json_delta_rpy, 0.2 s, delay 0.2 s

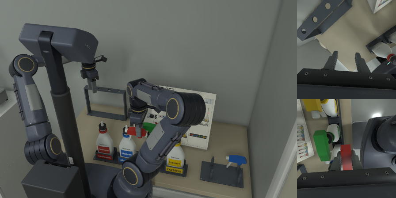R 262 -141 1113, 0 -1 -100, -100 0 0, 23. L 507 185 1137, 0 0 -100, -69 -72 0, 46. Base. Camera -577 -392 1891, 80 20 -57, 24 -97 -1

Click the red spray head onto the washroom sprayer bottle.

{"right": {"position": {"x": 8.3, "y": 50.3, "z": 9.0}, "grip": 0.00}, "left": {"position": {"x": 0.0, "y": 0.3, "z": 0.0}}}
